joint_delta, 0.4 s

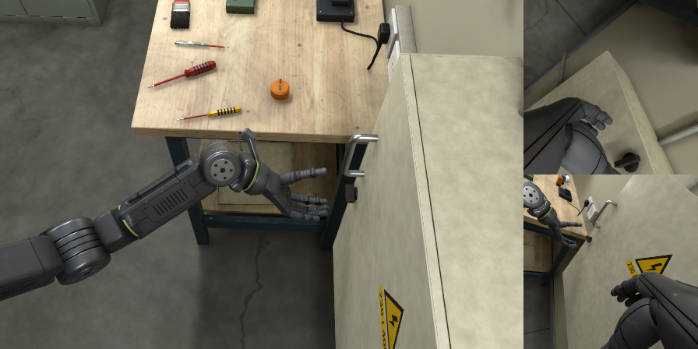R joints -3 137 29 144 -83 50 -100, 371 -178 1245, 0 0 -100, 100 0 0, 81, tips 13 -10 103, 18 89 104, 3 90 105, -11 90 102, -24 88 86. L joints 41 3 -16 69 52 -59 155, 703 20 1068, 74 -66 12, 9 27 96, 77, tips 12 5 104, 18 -83 106, 3 -84 105, -11 -82 103, -23 -83 88. Torso joints 833. Camera 329 -222 1883, 33 36 -87, 74 -67 0

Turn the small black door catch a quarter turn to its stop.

R499501500499499500500500 L445537516596511466517504t500504499i500494499m500494500r500492499l500495498
